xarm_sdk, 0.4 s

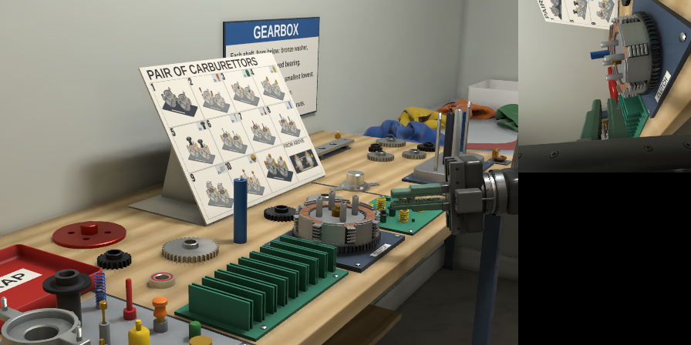R 371 -304 89, 98 -17 -10, -9 6 -99, 7. Base. Camera 713 662 394, -13 -96 -26, -99 13 1
arm.set_servo_cartesian([371.5, -304.2, 89.3, -95.8, 2.3, -100.3])
arm.set_gripper_position(57)
base.move(0.0, 0.0, 0.0)

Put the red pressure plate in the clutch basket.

arm.set_servo_cartesian([369.9, -295.8, 102.8, -104.1, 11.7, -73.6])
arm.set_gripper_position(359)
